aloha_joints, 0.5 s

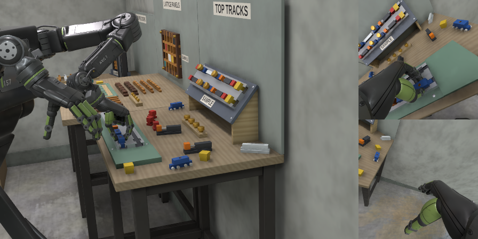R joints 59 65 -39 107 -107 80 -163, 501 -319 206, 0 1 -100, 96 29 0, 96, tips 15 -12 123, 21 106 124, 4 106 125, -13 107 122, -28 104 102. L joints 100 21 -122 128 58 -95 150, 382 118 46, 2 1 -100, -79 -61 -3, 15, tips 15 -32 124, 24 -62 126, 7 -62 125, -10 -42 56, -22 -42 51. Torso joints 431. Base. Camera 1094 -1170 516, -35 89 -28, 94 35 -6
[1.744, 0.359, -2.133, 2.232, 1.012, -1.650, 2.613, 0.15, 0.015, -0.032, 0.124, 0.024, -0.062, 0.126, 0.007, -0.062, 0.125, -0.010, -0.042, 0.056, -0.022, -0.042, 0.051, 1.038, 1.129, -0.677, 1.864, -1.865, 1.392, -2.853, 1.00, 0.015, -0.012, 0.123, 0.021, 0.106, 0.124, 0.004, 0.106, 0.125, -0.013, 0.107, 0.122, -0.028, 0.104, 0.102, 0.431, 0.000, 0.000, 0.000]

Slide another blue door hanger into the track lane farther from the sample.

[1.744, 0.366, -2.137, 2.239, 1.011, -1.652, 2.614, 0.20, 0.015, -0.029, 0.124, 0.025, -0.065, 0.125, 0.006, -0.065, 0.125, -0.010, -0.042, 0.057, -0.021, -0.041, 0.051, 1.037, 1.129, -0.677, 1.864, -1.866, 1.392, -2.853, 1.00, 0.015, -0.012, 0.123, 0.021, 0.106, 0.124, 0.004, 0.106, 0.125, -0.013, 0.107, 0.122, -0.028, 0.104, 0.102, 0.431, 0.000, 0.000, 0.000]
